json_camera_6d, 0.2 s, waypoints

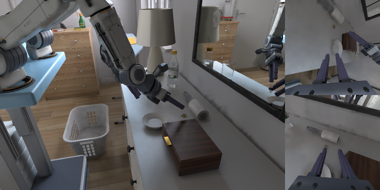R 138 35 707, 69 40 60, 47 38 -80, 38. L -23 -1 821, 57 79 -24, 22 -43 -88, 20. Camera 466, -3 -88 -47
{"right": {"position": [0.138, 0.035, 0.707], "rotation": [0.547, -0.833, -0.079, 0.468, 0.382, -0.797], "gripper": 0.038}, "left": {"position": [-0.023, -0.001, 0.821], "rotation": [0.793, -0.444, 0.417, 0.223, -0.425, -0.877], "gripper": 0.020}}

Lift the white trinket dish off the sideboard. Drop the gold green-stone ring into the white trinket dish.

{"right": {"position": [0.168, 0.050, 0.760], "rotation": [0.561, -0.824, -0.080, 0.468, 0.395, -0.790], "gripper": 0.038}, "left": {"position": [-0.012, 0.032, 0.801], "rotation": [0.724, -0.381, 0.575, 0.404, -0.441, -0.801], "gripper": 0.020}}
